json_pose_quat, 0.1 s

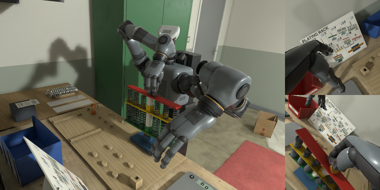R 379 250 1195, 0 2 -100, 94 33 1, 0, tips 18 46 120, 24 54 125, 6 51 124, -14 43 56. L 562 537 1171, 0 -26 -97, -100 1 0, 96, tips 17 13 122, 29 -106 123, 6 -107 125, -18 -107 121. Camera 898 809 1486, -59 -72 -38, -79 61 6
{"right": {"position": [0.379, 0.250, 1.195], "rotation": [0.004, -0.577, -0.817, -0.006], "gripper": 0.000, "thumb": [0.018, 0.046, 0.120], "index": [0.024, 0.054, 0.125], "middle": [0.006, 0.051, 0.124], "ring": [-0.014, 0.043, 0.056]}, "left": {"position": [0.562, 0.537, 1.171], "rotation": [0.094, 0.697, -0.704, 0.092], "gripper": 0.096, "thumb": [0.017, 0.013, 0.122], "index": [0.029, -0.106, 0.123], "middle": [0.006, -0.107, 0.125], "ring": [-0.018, -0.107, 0.121]}}

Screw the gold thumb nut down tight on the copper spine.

{"right": {"position": [0.377, 0.245, 1.197], "rotation": [0.004, -0.577, -0.816, -0.006], "thumb": [0.020, 0.065, 0.109], "index": [0.022, 0.035, 0.117], "middle": [0.006, 0.036, 0.115]}, "left": {"position": [0.560, 0.534, 1.173], "rotation": [0.092, 0.698, -0.705, 0.092]}}
